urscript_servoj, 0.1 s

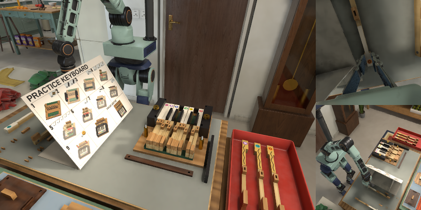R joints -5 44 -9 110 15 27 -15, 489 -23 48, 0 0 -100, 0 -100 0, 21. Torso joints 437. Base. Camera 1136 648 579, -79 -30 -54, -35 94 0
servoj([-0.0797, 0.7725, -0.1599, 1.9220, 0.2555, 0.4627, -0.2675])
rq_move(216)
set_torso([0.437])
set_base([0.000, 0.000, 0.0000])

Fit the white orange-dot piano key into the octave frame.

servoj([-0.0873, 0.7376, -0.1693, 1.9318, 0.2483, 0.4871, -0.2617])
rq_move(238)
